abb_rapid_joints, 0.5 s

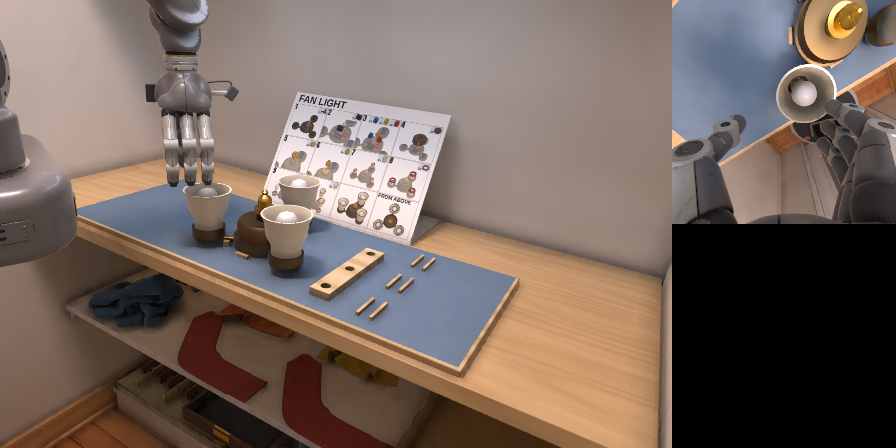R joints -67 24 -34 120 6 49 114, 417 266 165, -1 -3 -100, -28 -96 3, 102, tips 0 -64 176, 30 61 178, 0 62 178, -30 61 178. Torso joints 791. Base. Camera 77 -645 440, 57 73 -38, 80 -60 6
MoveAbsJ [-66.7,24.5,-33.8,120.4,5.9,48.7,114.3], vmax, fine, tool0;
g_MoveTo 102.5;
Set_thumb [0.0,-64.3,175.8];
Set_index [30.3,60.9,178.3];
Set_middle [0.0,61.5,177.9];
Set_ring [-30.3,61.0,178.2];
Set_torso [790.8];
Set_base [0.0,0.0,0.0];

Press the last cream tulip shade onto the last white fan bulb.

MoveAbsJ [-74.8,22.0,-27.2,114.3,-0.9,54.7,109.2], vmax, fine, tool0;
g_MoveTo 102.3;
Set_thumb [0.0,-64.0,175.9];
Set_index [30.3,61.3,178.3];
Set_middle [0.0,62.3,177.8];
Set_ring [-30.3,61.1,177.9];
Set_base [0.1,0.1,0.0];
